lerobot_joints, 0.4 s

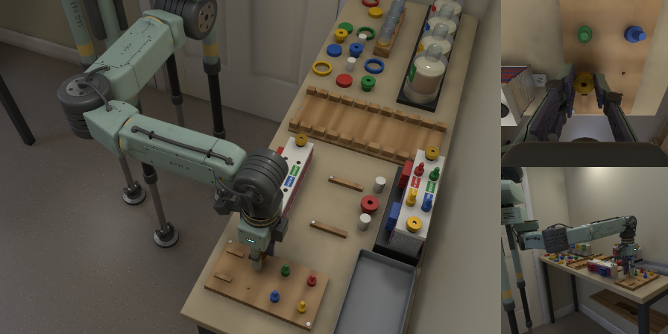R joints 70 93 -86 94 93 -94 -2, 726 -212 53, 0 0 -100, 44 -90 0, 25. Torso joints 590. Base. Camera 1058 -512 889, -48 40 -78, 65 76 -1
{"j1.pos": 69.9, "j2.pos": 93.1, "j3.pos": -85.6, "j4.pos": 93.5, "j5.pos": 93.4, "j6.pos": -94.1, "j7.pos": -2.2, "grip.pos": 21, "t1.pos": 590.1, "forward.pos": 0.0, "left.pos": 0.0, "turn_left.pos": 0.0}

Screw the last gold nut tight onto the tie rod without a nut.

{"j1.pos": 71.1, "j2.pos": 98.4, "j3.pos": -79.4, "j4.pos": 99.6, "j5.pos": 100.1, "j6.pos": -98.8, "j7.pos": 4.0, "grip.pos": 0, "t1.pos": 591.1, "forward.pos": -0.1, "left.pos": 0.0, "turn_left.pos": 0.0}
